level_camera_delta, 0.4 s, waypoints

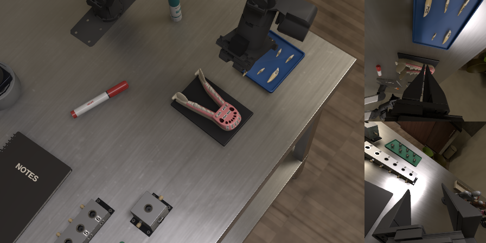R -471 1036 169, 73 51 -47, -12 -58 -81, 75. L 49 1090 583, -28 90 -33, 76 0 -65, 4. Camera 1166, -7 92 39, 100 8 0

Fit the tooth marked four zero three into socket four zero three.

L487486462532533471499
